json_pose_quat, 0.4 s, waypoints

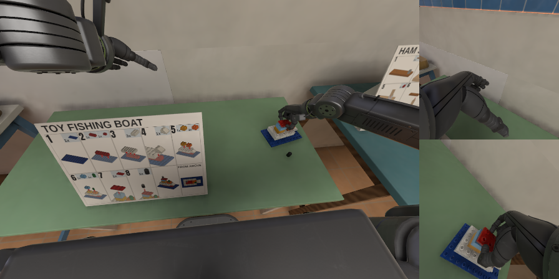R 470 -350 87, -7 2 -100, 98 16 -7, 17, tips 14 19 91, 14 59 91, 5 37 54, -8 35 49, -18 34 44. L 476 125 364, 54 -51 -67, -69 -73 1, 81, tips 13 10 103, 18 -89 104, 3 -89 105, -11 -90 102, -24 -88 86. Base. Camera 121 -8 535, 56 -5 -83, -10 -100 0
{"right": {"position": [0.470, -0.350, 0.087], "rotation": [0.034, -0.648, -0.761, 0.018], "gripper": 0.017, "thumb": [0.014, 0.019, 0.091], "index": [0.014, 0.059, 0.091], "middle": [0.005, 0.037, 0.054], "ring": [-0.008, 0.035, 0.049], "little": [-0.018, 0.034, 0.044]}, "left": {"position": [0.476, 0.125, 0.364], "rotation": [0.153, 0.851, -0.335, 0.375], "gripper": 0.081, "thumb": [0.013, 0.010, 0.103], "index": [0.018, -0.089, 0.104], "middle": [0.003, -0.089, 0.105], "ring": [-0.011, -0.090, 0.102], "little": [-0.024, -0.088, 0.086]}, "base": [0.000, 0.000, 0.000]}

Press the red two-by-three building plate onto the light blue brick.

{"right": {"position": [0.468, -0.348, 0.083], "gripper": 0.001, "thumb": [0.015, 0.022, 0.090], "index": [0.015, 0.054, 0.090], "ring": [-0.008, 0.034, 0.049]}, "left": {"position": [0.477, 0.124, 0.364], "rotation": [0.153, 0.851, -0.336, 0.374]}}
